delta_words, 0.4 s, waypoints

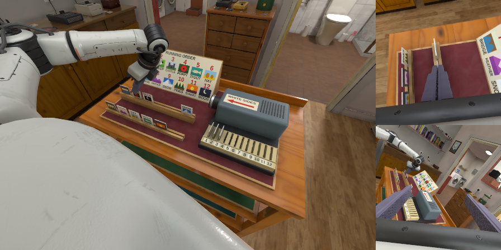R 372 110 19, -49 7 87, 78 -41 47, 128. L -218 383 532, -49 84 24, 44 0 90, 1. Base. Head 39 49. Camera 466, 0 75 66, 100 0 0

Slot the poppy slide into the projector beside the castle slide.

R right 0 tipaway 0 L right 4 up 58 near 4 cw 7 close 1 B500500500 E500500
